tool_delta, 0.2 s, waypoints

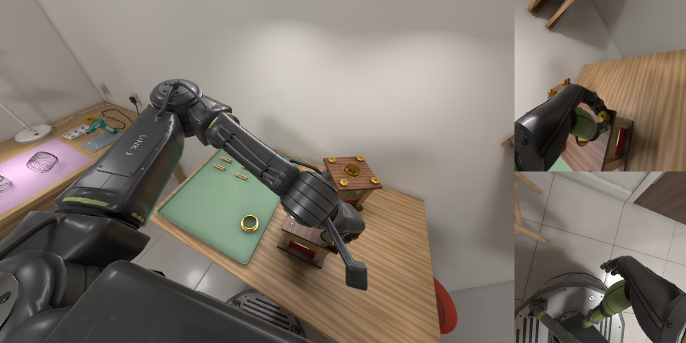R 267 979 -258, -37 77 52, 51 64 -57, 96, tips 15 -12 123, 21 106 124, 4 106 125, -13 107 122, -28 104 102. L 177 407 152, -1 100 0, -96 -1 -27, 17, tips 16 -32 124, 24 -63 125, 6 -63 125, -9 -40 59, -21 -39 54. Base. Head 19 48. Camera 1424, 0 74 67, 100 0 0

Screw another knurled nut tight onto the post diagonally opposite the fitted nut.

R500500500500500500500i500500500r500500500 L501501500500500573486t500490497i498506498m500506498r500499498l500499498 B500500501 E497499
